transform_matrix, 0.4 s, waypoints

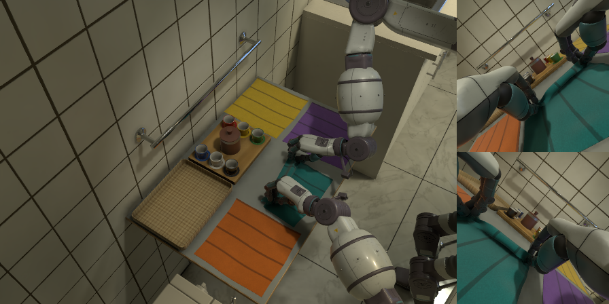R 654 -7 28, 47 -12 -87, 88 0 48, 0, tips 22 49 151, 30 69 153, 6 69 153. L 670 185 27, 46 -11 -88, -80 37 -47, 0, tips 22 -49 152, 30 -68 154, 6 -68 153. Base. Camera 507 987 1278, 24 -58 -78, -94 -35 -2
right matrix: 0.060 0.880 0.472 0.654 0.993 -0.004 -0.119 -0.007 -0.103 0.475 -0.874 0.028; gripper: 0.000; thumb: 0.022 0.049 0.151; index: 0.030 0.069 0.153; middle: 0.006 0.069 0.153
left matrix: -0.376 -0.803 0.462 0.670 -0.923 0.370 -0.107 0.185 -0.085 -0.466 -0.880 0.027; gripper: 0.000; thumb: 0.022 -0.049 0.152; index: 0.030 -0.068 0.154; middle: 0.006 -0.068 0.153
base: 0.000 0.000 0.000

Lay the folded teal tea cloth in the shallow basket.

right matrix: 0.058 0.881 0.469 0.654 0.993 -0.005 -0.115 -0.007 -0.099 0.473 -0.876 0.028; thumb: 0.023 0.055 0.149; index: 0.029 0.064 0.151; middle: 0.006 0.067 0.152
left matrix: -0.376 -0.805 0.460 0.669 -0.923 0.370 -0.107 0.185 -0.084 -0.464 -0.882 0.026; thumb: 0.023 -0.059 0.149; index: 0.030 -0.060 0.151; middle: 0.006 -0.066 0.152
